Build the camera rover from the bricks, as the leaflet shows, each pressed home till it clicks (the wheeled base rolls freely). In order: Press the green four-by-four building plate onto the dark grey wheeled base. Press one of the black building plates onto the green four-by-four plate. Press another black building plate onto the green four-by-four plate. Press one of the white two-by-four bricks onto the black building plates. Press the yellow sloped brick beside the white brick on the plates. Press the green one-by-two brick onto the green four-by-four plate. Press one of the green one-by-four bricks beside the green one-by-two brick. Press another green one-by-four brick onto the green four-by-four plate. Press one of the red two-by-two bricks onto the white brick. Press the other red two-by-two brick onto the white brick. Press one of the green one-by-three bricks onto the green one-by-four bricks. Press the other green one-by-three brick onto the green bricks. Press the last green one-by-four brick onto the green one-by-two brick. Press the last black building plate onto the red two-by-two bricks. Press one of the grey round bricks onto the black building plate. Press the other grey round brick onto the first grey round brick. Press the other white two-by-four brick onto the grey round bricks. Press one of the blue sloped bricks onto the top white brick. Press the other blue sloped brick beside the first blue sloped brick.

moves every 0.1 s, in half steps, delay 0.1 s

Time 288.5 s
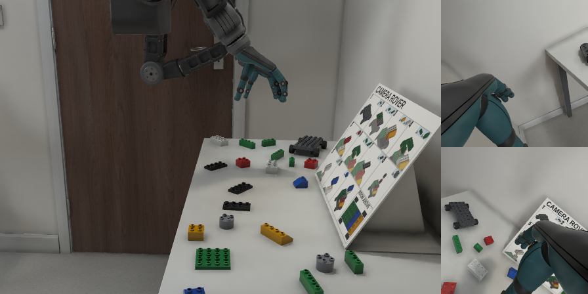C517 R528555559500600500600500507096t515488623i521606624m504606625r487607622e455440521 L539581699499599489400498495096t515512623i521394624m504394625r487393622e432562726

L448502556510498498500e434482508
L457498546511500500500e446482505
L467498536511500500500e458484503
L476498526e471488502
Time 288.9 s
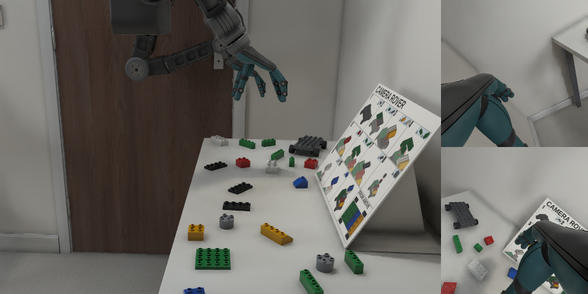C517 R528555559500600500600500507096t515488623i521606624m504606625r487607622e455440521 L528581711500600497400500494096t515512623i521394624m504394625r487393622e418558727

L486500514e484494502
L496500506502500499500
L500500500
hold
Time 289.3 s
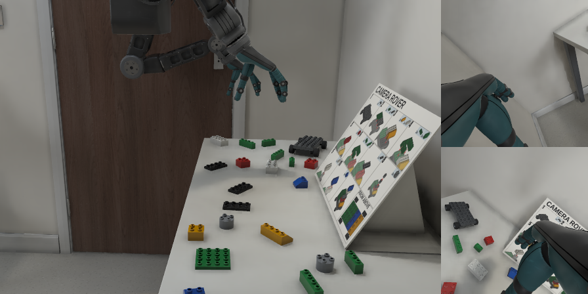C517 R528555559500600500600500507096t515488623i521606624m504606625r487607622e455440521 L524581715500600500400500494096t515512623i521394624m504394625r487393622e414556728

hold
hold
R503500501
R507500506499498498500
R513502512500496496500
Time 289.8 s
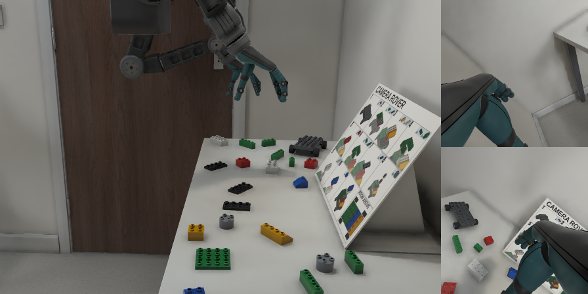C517 R528555559501600500600499507096t515488623i521606624m504606625r487607622e455440521 L524581715500600500400500494096t515512623i521394624m504394625r487393622e413556728

R522502518500496496500
R528502524500496494500
R535500530501494491500
R541498536502494489500
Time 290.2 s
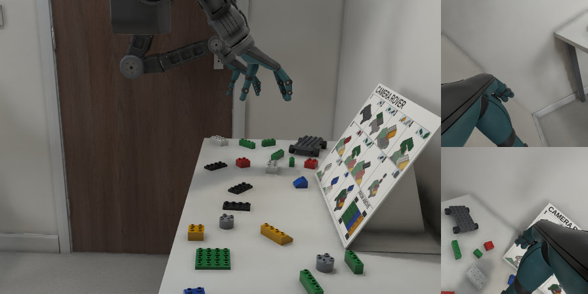C517 R532555563504600500599496510096t515488623i521606624m504606625r487607622e457444519 L524581715500600500400500494096t515512623i521394624m504394625r487393622e413556728

R546496538501494487500
R554492542503496484500
R559486542504498483500
R560482539504500482500e516574481
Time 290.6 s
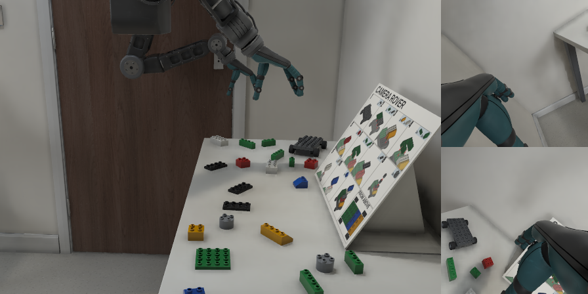C517 R542554571513599502598487514096t515488623i521606624m504606625r487607622e461455514 L524581715500600500400500494096t515512623i521394624m504394625r487393622e413556728

R560478535506504481500e516578485
R561474526506510481500e507588485
R561468515507514480500e500596489
R558468500508518482500
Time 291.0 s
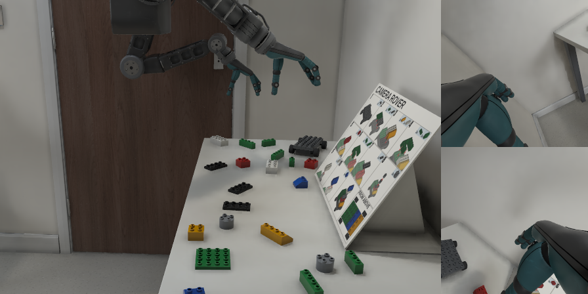C517 R555549578526596505596474510096t515488623i521606624m504606625r487607622e464472511 L524581715500600500400500494096t515512623i521394624m504394625r487393622e413556728

R554468484507524485500e489602500
R549468465508528486500e479610508
R539476445508534488500e471606513
R527482424508538493500e465600520
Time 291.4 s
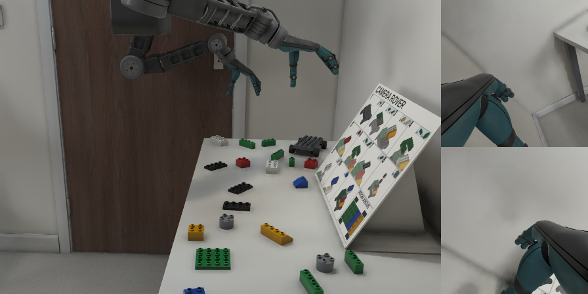C517 R567542575538593505593463493096t515488623i521606624m504606625r487607622e462493511 L524581715500600500400500494096t515512623i521394624m504394625r487393622e414556728

R513492410507542497500e460598526
R498504394507544502500e454594530
R482516383508546505500e448586537
R462526376510546509500e443578541
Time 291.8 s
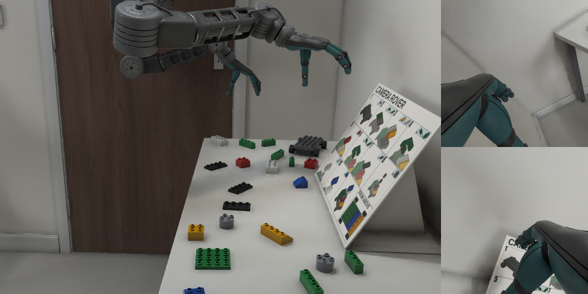C517 R571540556541591499585462464096t515488623i521606624m504606625r487607622e454513516 L524581715500600500400500494096t515512623i521394624m504394625r487393622e413556728

R445536376509546514500e442568543
R430546377508546516500e442562545
R418550384509546518500e443552547
R406554392510544520500e443544547
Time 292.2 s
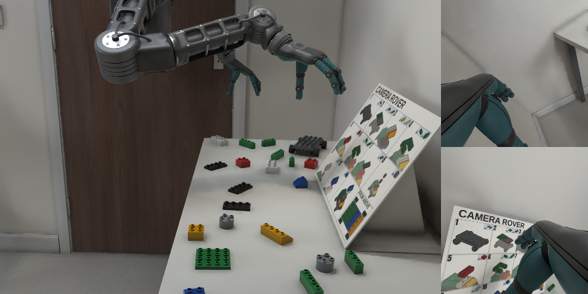C517 R560547530531595494571472435096t515488623i521606624m504606625r487607622e441528524 L524581715500600500400500494096t515512623i521394624m504394625r487393622e413556728

R398554404510540520500e447536548
R396552417508536521500e450530544
R397548432507534519500e456524542
R404542444508530516500e461518538
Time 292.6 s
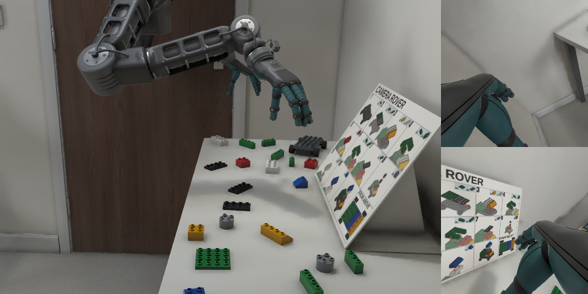C517 R539558508516599494551487415096t515488623i521606624m504606625r487607622e429537535 L524581715500600500400500494096t515512623i521394624m504394625r487393622e413556728

R412538454508524516500e465514532
R425530464506520515500e474510527
R439522474504516511500
R458516484503512507500
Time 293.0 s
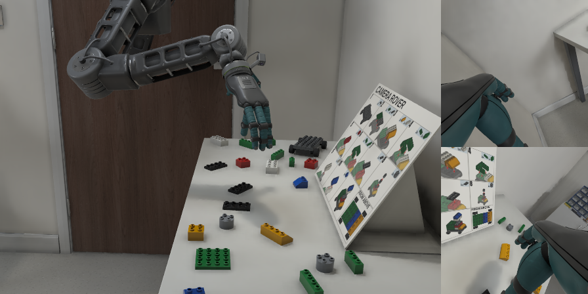C517 R520567498504600498535497407096t515488623i521606624m504606625r487607622e421540542 L524581715500600500400500494096t515512623i521394624m504394625r487393622e413556728

R475510490502508506500
R490504495
R497500499500500500500
hold
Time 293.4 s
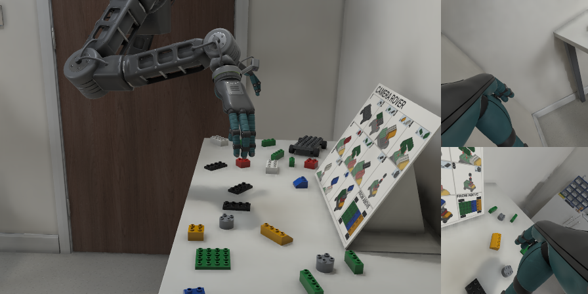C517 R513569496500600500530500404096t515488623i521606624m504606625r487607622e419540544 L524581715500600500400500494096t515512623i521394624m504394625r487393622e413556728

hold
hold
Ri499500500m500495500r500499500
Ri497500500m500471496r500482501
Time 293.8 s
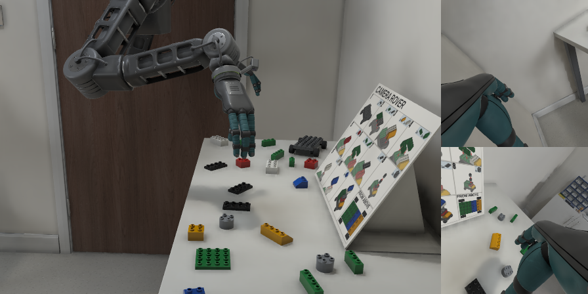C517 R513569496500600500530500405096t515488623i521606624m504606625r487607622e419540544 L524581715500600500400500494096t515512623i521394624m504394625r487393622e413556728

Ri496500500m501447477r501452490
Ri495500500m502448460r502438461
Rm502470456r502457449
Rm501490472r502483462
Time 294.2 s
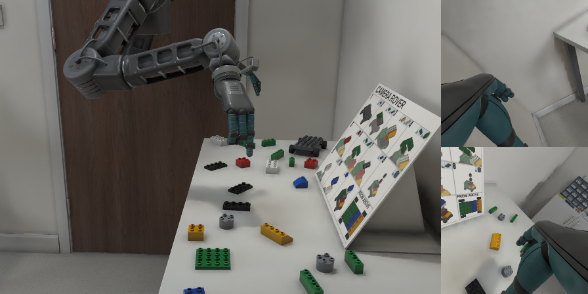C517 R513569496500600500530500405074t515488623i516605624m505548594r489546597e419540544 L524581715500600500400500494096t515512623i521394624m504394625r487393622e413556728

Rm500499489r501498481
Rm500499497r500500492
hold
R498506490500502500500t500510501i500484501
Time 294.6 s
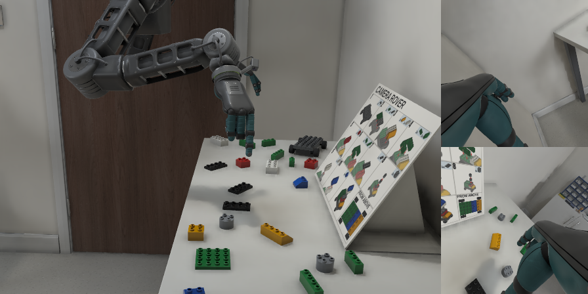C517 R513569496500600500530500405072t515488623i515605624m506544575r490540567e419540544 L524581715500600500400500494096t515512623i521394624m504394625r487393622e413556728

R491516469501504497500t500512501i500483498
R483528444500508494500t500513501i500485495
R475542422499512492500t500510497i501487483
R470550409501516491500t500511490i501489485
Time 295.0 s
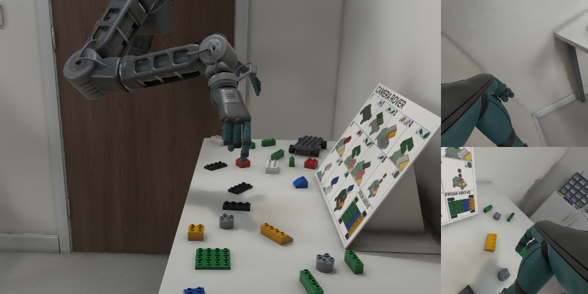C517 R511573487503600500526499403049t515501624i515586621m506544575r490540566e419541545 L524581715500600500400500494096t515512623i521394624m504394625r487393622e413556728

R469550405501516491500t501513483i500497492
R470550402500516489500i500498498e514502491
R470552402500514489500t500505499i501496498m500500499r500500499
R470550402501514491500t499498502i500498499r501500500
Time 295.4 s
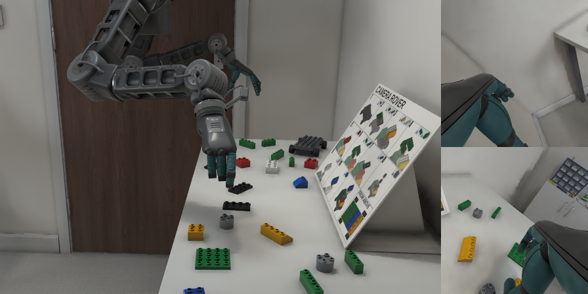C517 R505584467510600501515500401030t516515608i516577608m506543575r490540566e421542545 L524581715500600500400500494096t515512623i521394624m504394625r487393622e413556728

R470550402501516491500t499503497i500499499
R473546412499514492500t500511493i501494498m500500498r500500498
R478536429499512492500t500500499i500499500m500500501r499500500
R485524454t500498499i499503501m500500501
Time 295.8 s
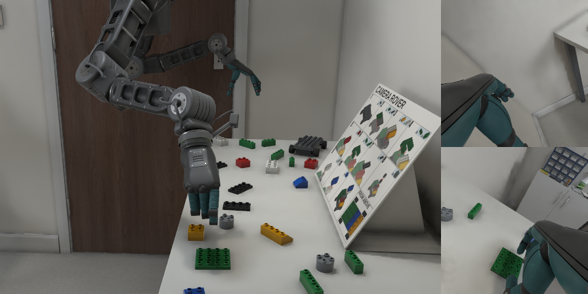C517 R500594448516599501505500400021t516522607i517572606m506544573r490540565e428542540 L524581715500600500400500494096t515512623i521394624m504394625r487393622e414556728

R494510479499504498500r500500501
hold
hold
hold
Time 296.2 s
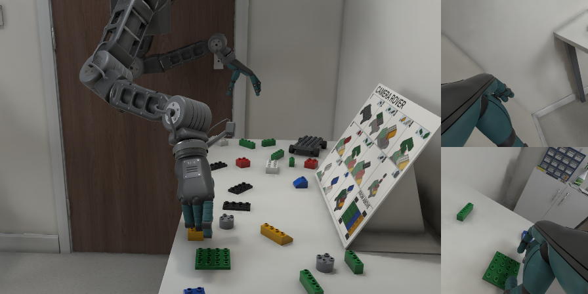C517 R498596444517598501502500400028t516517607i516577608m506544574r490540566e431541538 L524581715500600500400500494096t515512623i521394624m504394625r487393622e414556728

R507526491t499493507i499507508
R513550482
R511550485e528498489
R504536494t500498502
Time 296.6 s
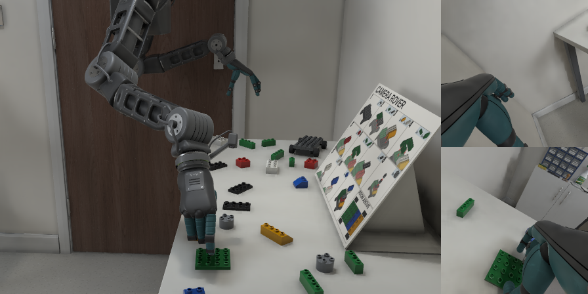C517 R500602441517598501502500400037t515511613i515583615m506544574r490540566e434542538 L524581715500600500400500494096t515512623i521394624m504394625r487393622e414556728

R497526499t500499501
R499520503
R501514502
R500510500
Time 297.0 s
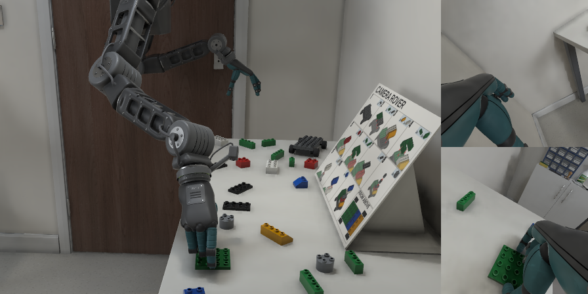C517 R500607441517598501502500400039t515510614i515584616m506544574r490540566e437542537 L524581715500600500400500494096t515512623i521394624m504394625r487393622e414556728

hold
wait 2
R500504500t500504500i500495500m500500499
Rt500506499i500493499m500500497r500500498
Rr500500497
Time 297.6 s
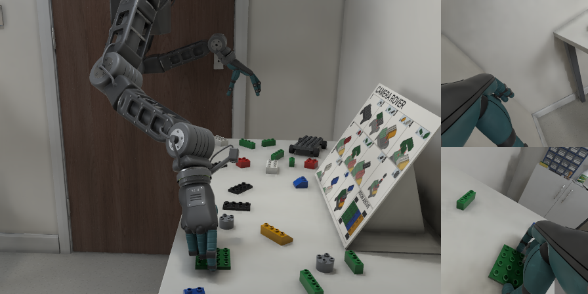C517 R500608441517598500502500400039t515510614i515584615m506544574r490540566e437542537 L524581715500600500400500494096t515512623i521394624m504394625r487393622e414556728

R499504503m500500497
R499500503t500505500m500500497r500500497
R499496503r500501498
R499490503
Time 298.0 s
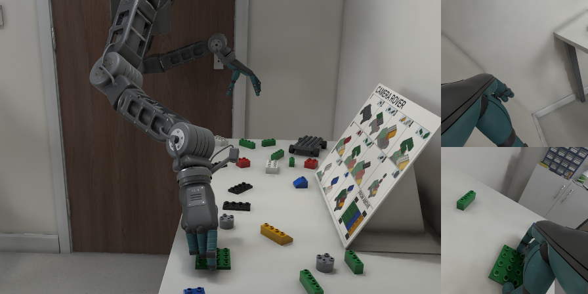C517 R500608441517598500502500400037t515511614i515582615m506544570r490540562e437542537 L524581715500600500400500494096t515512623i521394624m504394625r487393622e414556728

R498488501t500504499m500500499
Rt500505499i501496500m500500499r500500499
Ri501495499m500500498r500500498
R502498499t501506499i501494499m500501498
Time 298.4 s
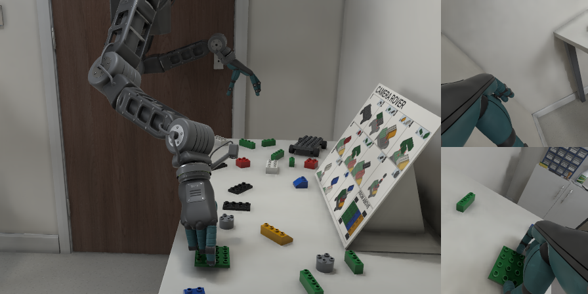C517 R500606441517598500502500400034t515513614i515581615m506544568r490541561e436542537 L524581715500600500400500494096t515512623i521394624m504394625r487393622e414556728

Rt501507499i501493498m500501498r500501498
R500496500i501492498m500501497r500501498
R500476500t500506499i501494499r500501498
R502454506500498500500t500505499i500495499m500500498r500501498
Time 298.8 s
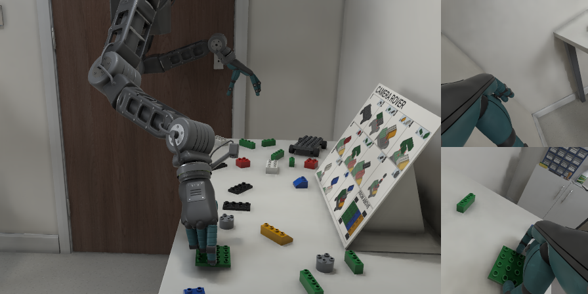C517 R500606441517598500502500400035t515513614i515581615m506545566r490542558e436541537 L524581715500600500400500494096t515512623i521394624m504394625r487393622e414556728

R516444532500492500500i500496499m500500498
R528452564500488500500t500504499m500500499
R538472590501486502500i501496499
R542490600501484502500t500503500m500500501e470514533
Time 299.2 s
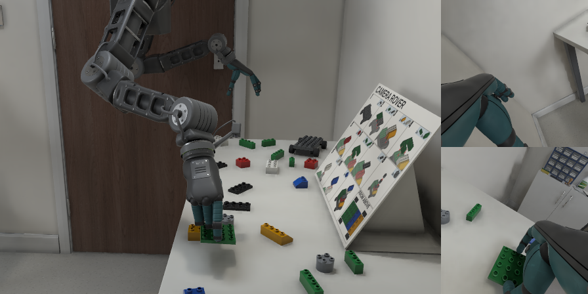C517 R503595448517599501507499400035t515513613i515581615m506545563r490543556e431542539 L524581714500600500400500494096t515512623i521394624m504394625r487393622e414556728

R544498601501482502500i500497500r500499501e473512531
R546498600500482500500t500503499i500497499m500500502e479512529
R544500601500482500500
R544500601502482499500r500500501
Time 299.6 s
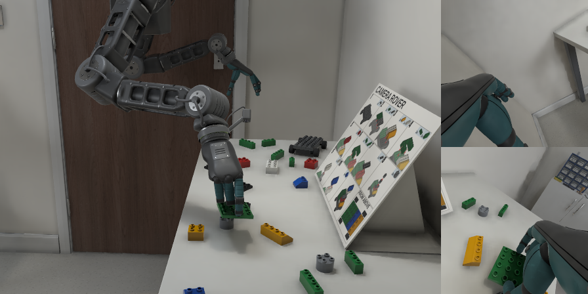C517 R512594469516599502519499402035t515513613i515581615m506545564r490542557e425545546 L524581715500600500400500494096t515512623i521394624m504394625r487393622e413556728

R544500601503482501500
R546498600501482502500
R544498601500482500500e496510518
R544498601502482499500e497508516
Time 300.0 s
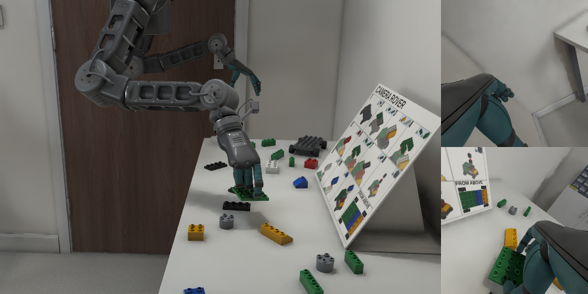C517 R521594490514599504531499405035t515513613i515581614m506545565r490542558e423548552 L524581715500600500400500494096t515512623i521394624m504394625r487393622e413556728

R542498602502482499500e504510516
R544498601500482500500e510512515
R544500601500482500500
R544500601501482502500
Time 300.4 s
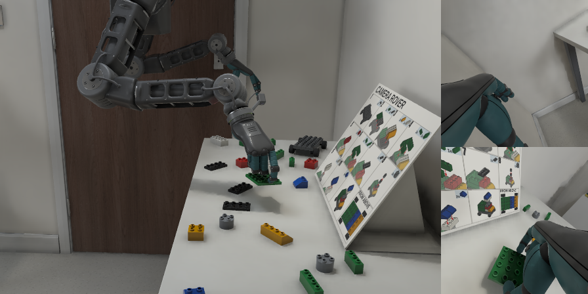C517 R530594512514599506543499410035t515513613i515581614m506545565r490542558e424550556 L524581715500600500400500494096t515512623i521394624m504394625r487393622e414556728

R544498601503482501500
R546498600502482499500
R544498601502482499500e526514512
R542498602500482500500e530512510
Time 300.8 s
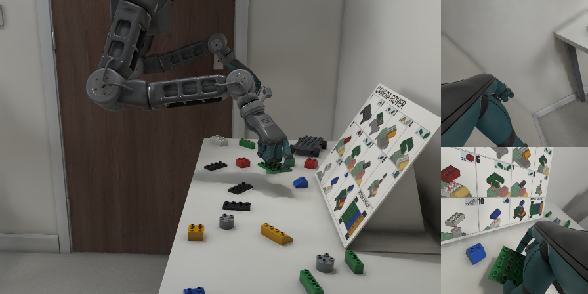C517 R539593533513599508554500416035t515513613i515581614m506545565r490542558e428554560 L524581715500600500400500494096t515512623i521394624m504394625r487393622e414556728

R544498601500482500500
R545498603502482499500
R545498603502482499500
R544498601502482499500
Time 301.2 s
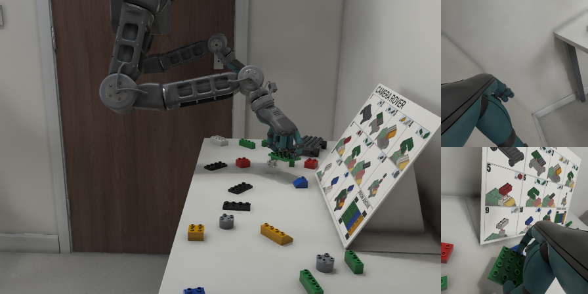C517 R548593554511599509565500424035t515513613i515581614m506545565r490542558e435557563 L524581715500600500400500494096t515512623i521394624m504394625r487393622e413556728

R542500600502482499500m500499501r500500501e544514522
R542498602502482499500e547512523
R544498601502482499500
R545498603502482499500
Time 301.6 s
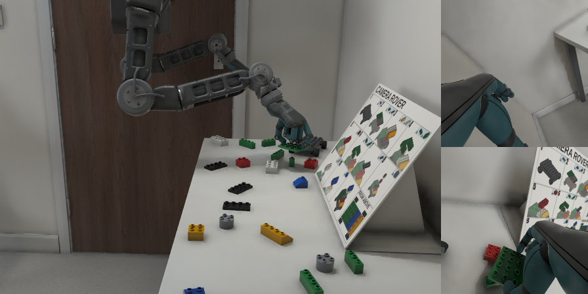C517 R557593576510599512574500433035t515513613i515581614m506544566r490542559e444560569 L524581715500600500400500494096t515512623i521394624m504394625r487393622e413556728

R542500602502482499500
R542498602502482499500e558502519
R544498601501482497500e566498505
R546498598501482497500e571494501
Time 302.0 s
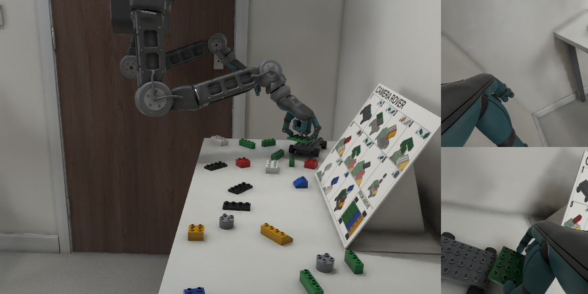C517 R566593598509599514582501443035t515513613i515581614m506544566r490542559e456562575 L524581715500600500400500494096t515512623i521394624m504394625r487393622e413556728

R542500602502482499500e570492510
R541502598502482499500e569488513
R530512574502486499500e555486505
R519520544e533492503
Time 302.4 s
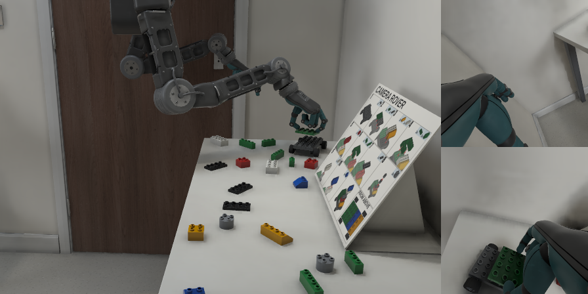C517 R575593619508599515589500454035t515513613i515581614m506544566r490542559e470560577 L524581715500600500400500494096t515512623i521394624m504394625r487393622e414556728

R507516519502496499500
hold
R500500500
hold
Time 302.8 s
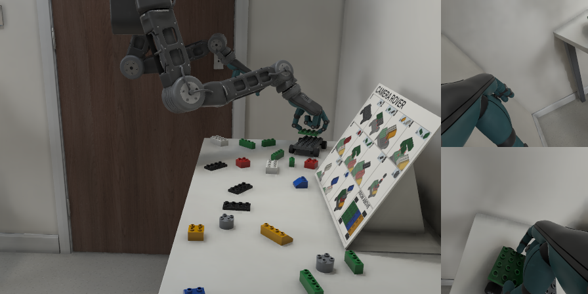C517 R577596625507598516590500457035t515513613i515581614m506544566r490542559e475559578 L524581715500600500400500494096t515512623i521394624m504394625r487393622e414556728

hold
hold
R502504495503502497500
R503506490508504493500
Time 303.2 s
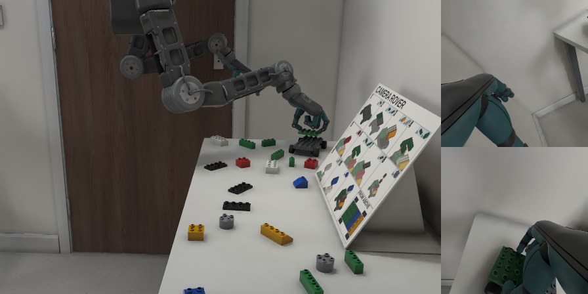C517 R577596625508598517590500457035t515513613i515581614m506544566r490542559e475559577 L524581715500600500400500494096t515512623i521394624m504394625r487393622e414556728

R504508488509504490500
R504508488509502490500
R504510492
R501510497
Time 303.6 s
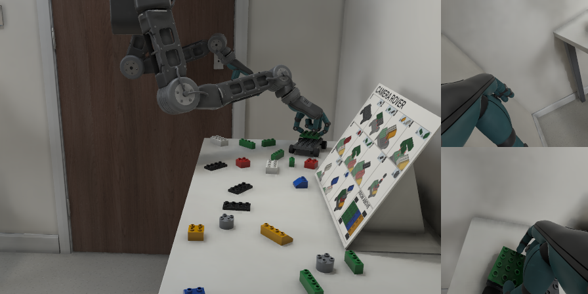C517 R579597622514596522589497455035t515513613i515581614m506544566r490542559e472560575 L524581715500600500400500494096t515512623i521394624m504394625r487393622e414556728

R501510502
R499508503
R500506500
R500502500
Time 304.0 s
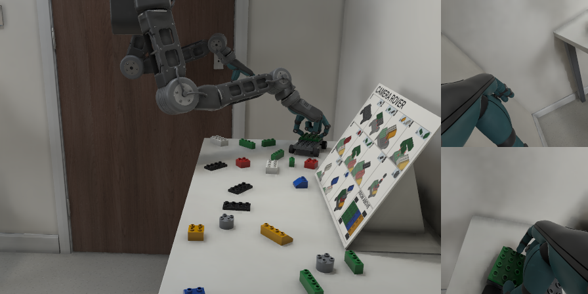C517 R579599622514596522589497455035t515513613i515581614m506544566r490542559e471560575 L524581715500600500400500494096t515512623i521394624m504394625r487393622e414556728

hold
hold
R500496500
R500490500
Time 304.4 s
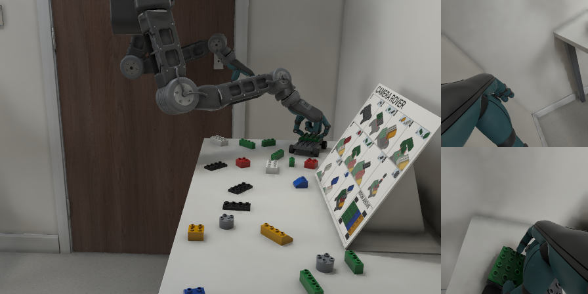C517 R579599622514596522589497455035t515513613i515581614m506544566r490542559e471560575 L524581715500600500400500494096t515512623i521394624m504394625r487393622e414556728

hold
R503496501
R502502499
R502504499
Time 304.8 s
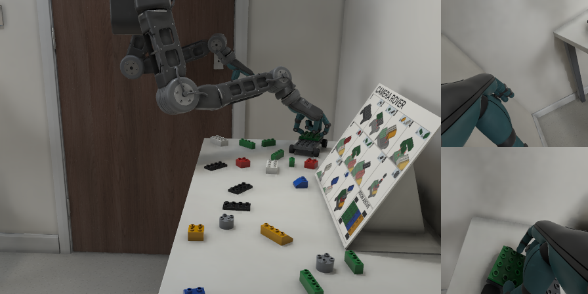C517 R579598623514596523589497455035t515513613i515581614m506544566r490542559e471560575 L524581715500600500400500494096t515512623i521394624m504394625r487393622e414556728

R500506500
R500508500
hold
hold
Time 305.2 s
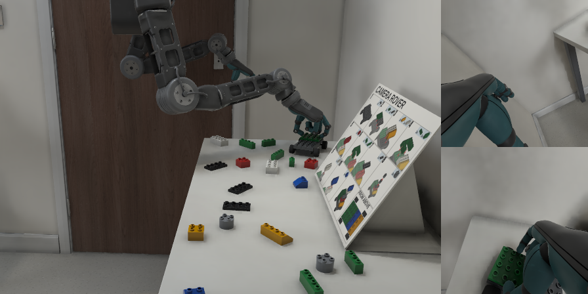C517 R579599623514596523589497455035t515512613i515581614m506544566r490542559e471560576 L524581715500600500400500494096t515512623i521394624m504394625r487393622e414556728

hold
Rt500502500i500498500
R500502500t499500500i500500501
Rt500499502i500501502
